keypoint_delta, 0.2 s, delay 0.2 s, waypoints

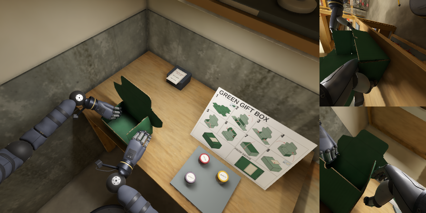R -66 774 331, 29 70 65, 31 -72 63, 64, tips 15 7 124, 20 86 125, 4 86 125, -13 87 122, -27 89 109. L -215 837 519, 42 75 51, -74 -5 68, 4, tips 14 -38 123, 21 -57 124, 4 -57 124, -12 -57 121, -27 -59 109. Base. Camera 1714, 3 83 56, 100 -3 0

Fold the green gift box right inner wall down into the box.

R483499539536502462472542482t500508500i501496500m500498500r500497500l500496500 L501512499505498498498498504t504474488i499512495m500505498r500501500l500499500 B500500500
